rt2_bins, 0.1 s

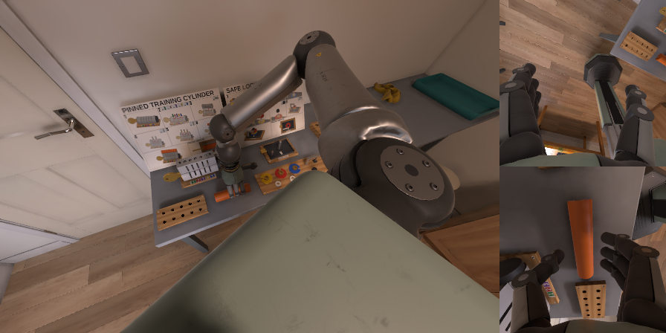R 396 -215 64, 0 0 -100, -93 37 0, 54, tips 0 -37 145, 23 34 146, 0 34 146, -23 35 146. L 454 321 430, 0 0 -100, 0 -100 0, 126, tips 0 76 145, 23 -74 147, 0 -74 147, -23 -74 147. Base. Head -41 56. Camera 108 -47 689, 42 -37 -83, -66 -75 0

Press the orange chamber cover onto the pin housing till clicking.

0 129 129 126 128 128 128 153 128 128 128 128 128 128 128 128 128 128 128 128 128 128 128 128 128 128 0 128 128 128 128 128 128 128 128 128 128 128 128 128 128 128 128 128
